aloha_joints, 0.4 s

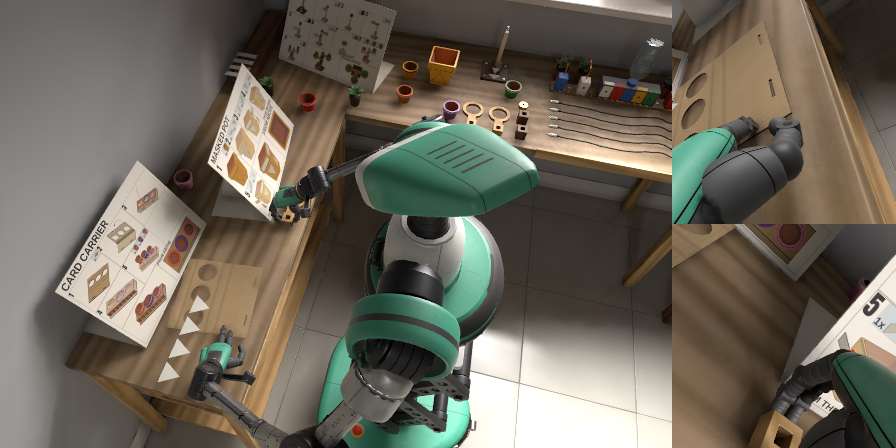R joints -2 56 -27 104 24 -41 38, 417 -309 788, 0 0 -100, 100 6 0, 32, tips 15 22 124, 24 69 125, 7 69 125, -10 43 56, -22 41 51. L joints 28 38 -48 75 81 -53 -68, 444 172 752, 1 2 -100, -24 97 1, 44, tips 52 -87 76, 14 -138 102, -5 -153 102, -10 -38 59, -21 -38 55. Torso joints 353. Base. Camera 45 567 2153, 13 -54 -83, -97 -23 0
[0.488, 0.661, -0.835, 1.302, 1.422, -0.928, -1.189, 0.46, 0.052, -0.087, 0.076, 0.014, -0.138, 0.102, -0.005, -0.153, 0.102, -0.010, -0.038, 0.059, -0.021, -0.038, 0.055, -0.040, 0.975, -0.477, 1.815, 0.424, -0.712, 0.655, 0.34, 0.015, 0.022, 0.124, 0.024, 0.069, 0.125, 0.007, 0.069, 0.125, -0.010, 0.043, 0.056, -0.022, 0.041, 0.051, 0.353, 0.000, 0.000, 0.000]

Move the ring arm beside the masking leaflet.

[0.521, 0.590, -0.926, 1.330, 1.297, -0.902, -1.028, 0.48, 0.052, -0.087, 0.076, 0.035, -0.142, 0.098, 0.009, -0.155, 0.099, -0.010, -0.038, 0.059, -0.020, -0.037, 0.054, -0.037, 1.033, -0.430, 1.953, 0.467, -0.827, 0.698, 0.53, 0.015, 0.011, 0.124, 0.023, 0.081, 0.125, 0.007, 0.081, 0.125, -0.010, 0.041, 0.060, -0.022, 0.041, 0.054, 0.353, 0.000, 0.000, 0.000]
